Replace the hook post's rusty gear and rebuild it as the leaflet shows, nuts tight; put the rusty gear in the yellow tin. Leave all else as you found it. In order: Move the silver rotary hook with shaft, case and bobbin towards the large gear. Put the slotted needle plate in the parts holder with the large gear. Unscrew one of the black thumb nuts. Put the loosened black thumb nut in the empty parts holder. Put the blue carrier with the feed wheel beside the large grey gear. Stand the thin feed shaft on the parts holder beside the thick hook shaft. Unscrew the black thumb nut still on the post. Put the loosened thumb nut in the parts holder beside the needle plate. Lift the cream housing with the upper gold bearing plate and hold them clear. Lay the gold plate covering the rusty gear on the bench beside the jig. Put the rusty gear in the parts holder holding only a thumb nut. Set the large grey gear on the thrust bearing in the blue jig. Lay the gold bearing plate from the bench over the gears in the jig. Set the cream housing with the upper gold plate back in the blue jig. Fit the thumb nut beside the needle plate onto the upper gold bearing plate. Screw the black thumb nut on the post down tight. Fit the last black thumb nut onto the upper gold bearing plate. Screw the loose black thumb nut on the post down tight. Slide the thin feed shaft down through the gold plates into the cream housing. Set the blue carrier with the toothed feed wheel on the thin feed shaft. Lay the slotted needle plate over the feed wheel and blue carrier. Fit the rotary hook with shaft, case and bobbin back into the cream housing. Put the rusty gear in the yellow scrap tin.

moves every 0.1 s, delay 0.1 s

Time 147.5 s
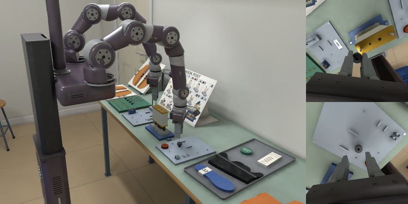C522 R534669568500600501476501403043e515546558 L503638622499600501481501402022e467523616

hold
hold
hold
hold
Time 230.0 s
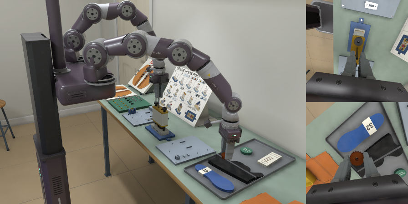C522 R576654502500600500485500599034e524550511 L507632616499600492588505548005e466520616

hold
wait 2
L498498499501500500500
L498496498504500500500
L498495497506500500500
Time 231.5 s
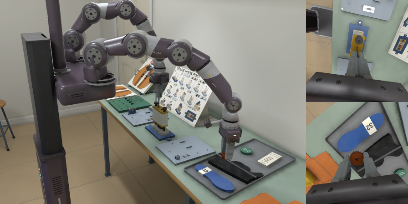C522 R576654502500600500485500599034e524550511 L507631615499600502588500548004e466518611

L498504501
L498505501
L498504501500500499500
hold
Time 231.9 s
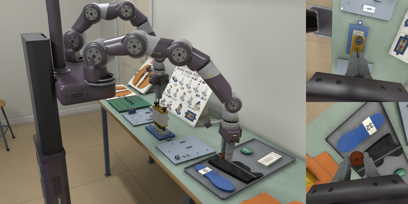C522 R576654502500600500485500599034e524550511 L507633615499600502588500548004e467520611

L498499500
hold
hold
L499502501
L499505501
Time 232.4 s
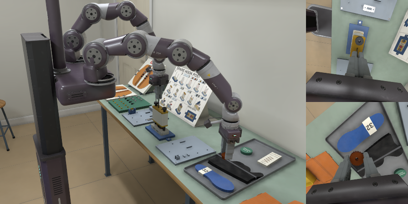C522 R576654502500600500485500599034e524550511 L507634615499600502588500548004e467520611

L498507501
L498506500
hold
hold
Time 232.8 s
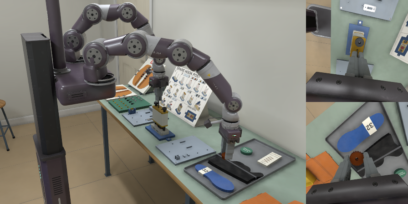C522 R576654502500600500485500599034e524550511 L507636615499600502588500548004e468522611

hold
L499505501
L499512501499500500500
L498513501
L498510501
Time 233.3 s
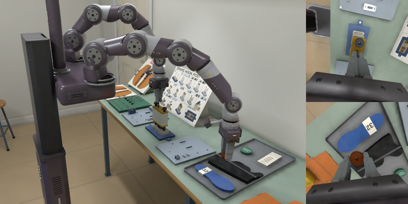C522 R576654502500600500485500599034e524550511 L507640615499600501588501548004e469525612

L498505500
hold
hold
L499505500
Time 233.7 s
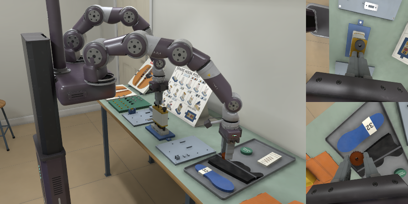C522 R576654502500600500485500599034e524550511 L507642615499600501588500548004e469526612

L499511500
L498513501
L498511501
L498510500
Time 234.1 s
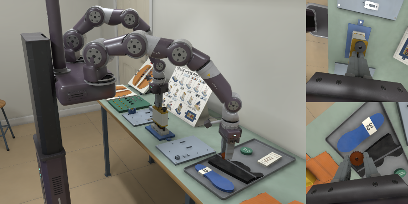C522 R576654502500600500485500599034e524550511 L507646615499600501588500548004e471530612

L498510500
L497511500
L497510500
L497506500
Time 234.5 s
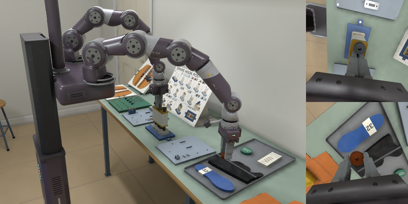C522 R575653502500600500485500599034e524550511 L507647615500600501588500548005e471531612

L497503500
L497502500
hold
hold
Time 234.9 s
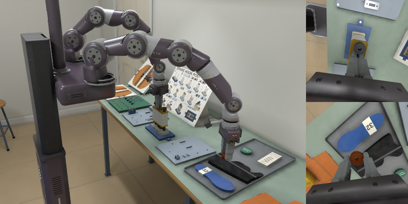C522 R576654502500600500485500599034e524550511 L507647615499600501588500548004e471530612

hold
L498501500
L498500500
L498499500
hold
L498498500
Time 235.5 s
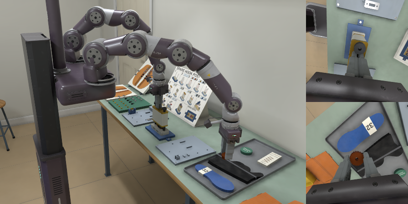C522 R576654502500600500485500599034e524550511 L507647615499600501588500548004e471530612

hold
hold
L498499500
L498499500500500500526
hold
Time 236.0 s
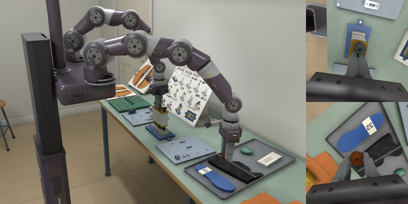C522 R576654502500600500485500599034e524550511 L507647615499600501588500548025e471530612

L498500500
hold
hold
hold
L499492501
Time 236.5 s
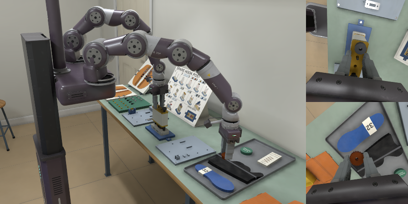C522 R576654502500600500485500599034e524550511 L507647615499600501588500548031e471530612

L498483502
L491476511
L482474523
L475481534
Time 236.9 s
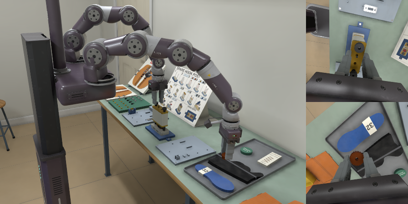C522 R576654502500600500485500599034e524550511 L504638619500600501588500548030e467522615

L469488542
L467493545
L466493546
L467493545
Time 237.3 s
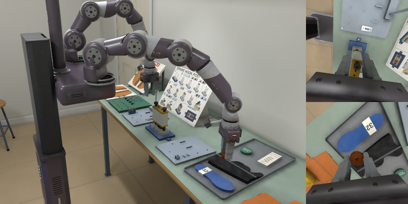C522 R576654502500600500485500599034e524550511 L491635637500600500588500548030e460516626

L467493546
L466493546
L466494546
L466500546
